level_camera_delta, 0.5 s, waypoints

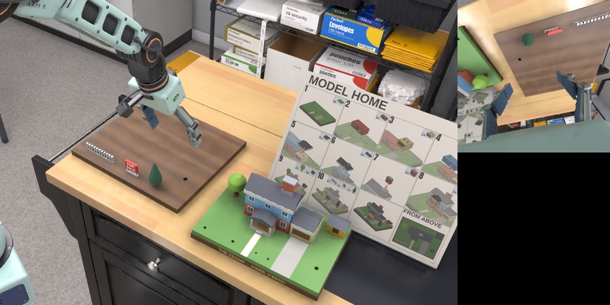R -84 726 883, 19 94 27, -84 2 54, 109. Base. Camera 865, 4 66 75, 100 -6 0

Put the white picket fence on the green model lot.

R342523533499501501500 B500500500
